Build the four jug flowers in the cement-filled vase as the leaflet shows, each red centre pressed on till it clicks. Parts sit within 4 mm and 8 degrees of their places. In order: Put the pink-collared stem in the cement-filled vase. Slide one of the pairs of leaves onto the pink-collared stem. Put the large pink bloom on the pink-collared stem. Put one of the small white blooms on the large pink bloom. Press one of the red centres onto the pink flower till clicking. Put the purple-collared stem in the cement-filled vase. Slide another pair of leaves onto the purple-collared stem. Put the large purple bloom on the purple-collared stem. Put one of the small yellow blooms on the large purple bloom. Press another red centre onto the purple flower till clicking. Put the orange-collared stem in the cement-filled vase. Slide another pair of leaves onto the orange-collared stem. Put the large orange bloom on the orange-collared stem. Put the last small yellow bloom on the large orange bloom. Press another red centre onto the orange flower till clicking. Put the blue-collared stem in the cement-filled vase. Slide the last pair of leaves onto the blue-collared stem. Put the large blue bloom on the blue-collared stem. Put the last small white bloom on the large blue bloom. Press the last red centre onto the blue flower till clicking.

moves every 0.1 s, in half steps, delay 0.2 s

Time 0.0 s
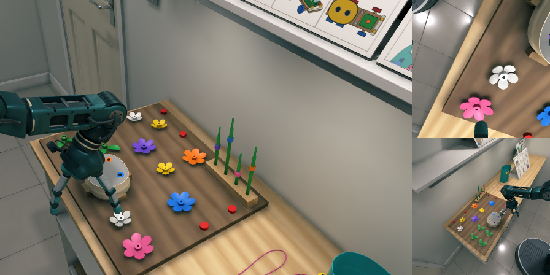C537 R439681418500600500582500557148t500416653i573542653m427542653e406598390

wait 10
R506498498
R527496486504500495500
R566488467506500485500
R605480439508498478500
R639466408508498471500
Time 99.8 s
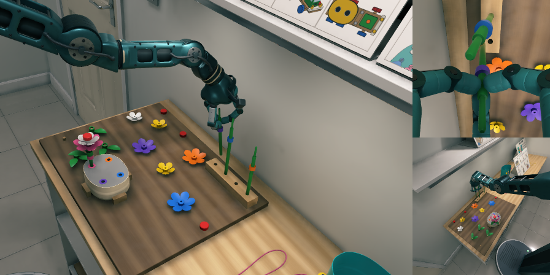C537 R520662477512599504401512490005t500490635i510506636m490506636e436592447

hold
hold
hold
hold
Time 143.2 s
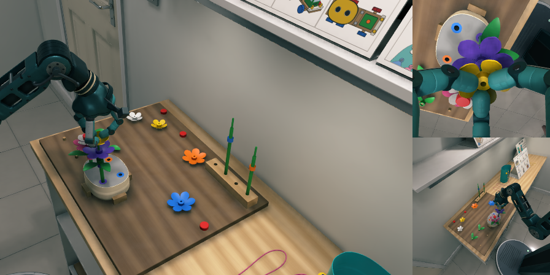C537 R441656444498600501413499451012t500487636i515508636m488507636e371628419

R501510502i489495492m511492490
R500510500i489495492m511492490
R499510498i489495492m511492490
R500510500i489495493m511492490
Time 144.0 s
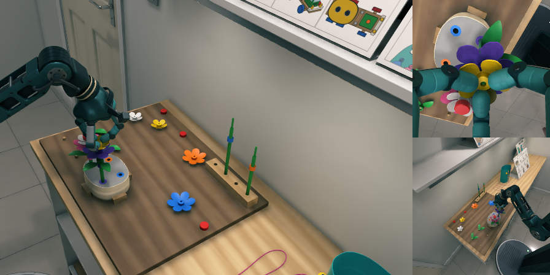C537 R441659444498600501413499451012t500487636i515508636m488507636e369628418

R500510500i489495493m511492490
R500508500i489495493m511492490
Ri489495493m511492490
Ri489495493m511492490
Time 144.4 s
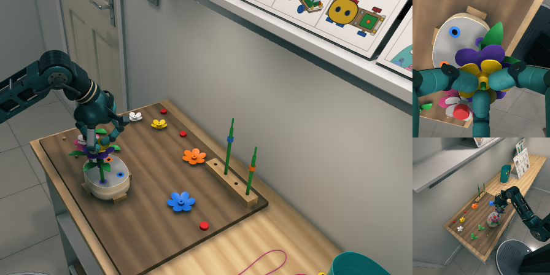C537 R441662443498600501413499451012t500487636i515508636m488507636e368628418

Ri489495493m511492490
Ri489495493m511492490
Rt500505497i491496495m509494493
R500500500t500502499i497499499m503498498
R500498500t500499500i501500500m499500500
R500496500t500498500i501501500m499501500
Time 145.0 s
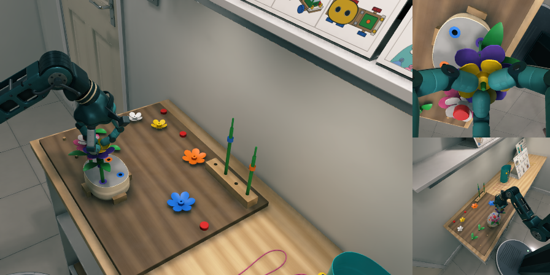C537 R441662444498600501413499451012t500487636i515508636m488507636e368628418

R501494502t500497500i502501500m498501500
R501484502t500496500i502501500m497502500
R500474500i501500500
R499472498t500498500i499500500
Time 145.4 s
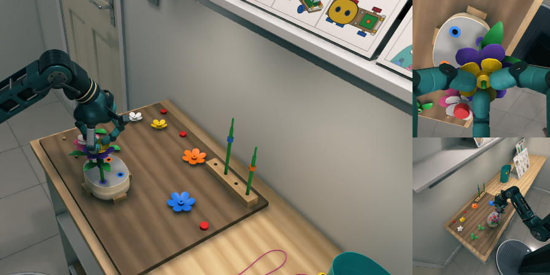C537 R441661444498600501413499451016t500485636i516509636m487507636e368628418

R499476498
R500486500
hold
hold
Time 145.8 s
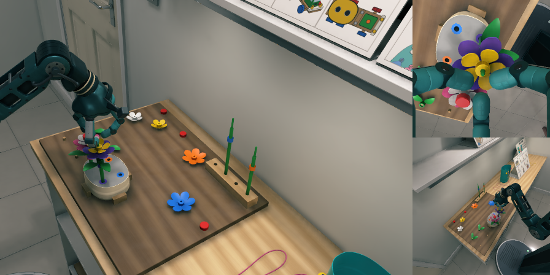C537 R441655443499600501413499451019t500483636i516509636m485509636e370628419

hold
R517504512500496500500t500495500i504502500m495503500
R538508527500494497500
R559514545502492496500
R575516559504490495500t500498501m498501501
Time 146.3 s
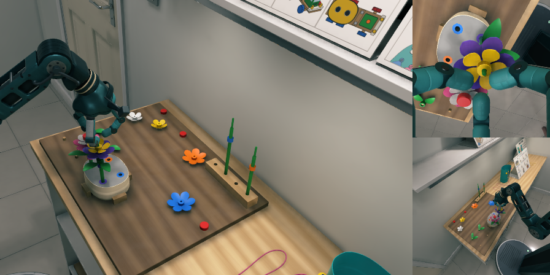C537 R443655444499600501413499451021t500481636i516509636m484509636e372628419

R580516570502488493500
R578514577504488492500
R573508580504488492500
R570504583504488492500
